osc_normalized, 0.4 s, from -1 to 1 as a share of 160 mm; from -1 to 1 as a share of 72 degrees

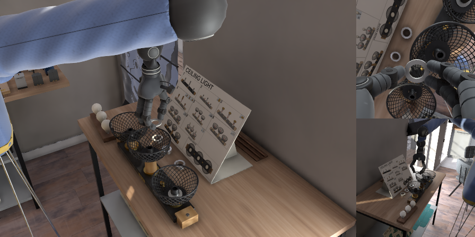R 611 -182 211, 1 0 -100, -92 -39 -1, 36, tips 0 -30 176, 15 29 178, -15 28 178. Base. Camera 178 -1085 877, 42 72 -55, 86 -51 -2

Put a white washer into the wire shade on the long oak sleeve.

[-0.247, -0.216, -0.262, 0.001, -0.001, -0.275, 0.72, 0.000, 0.000, 0.000, 0.000, 0.000, 0.000, 0.000, 0.000, 0.000, 0.000, 0.000, 0.000]
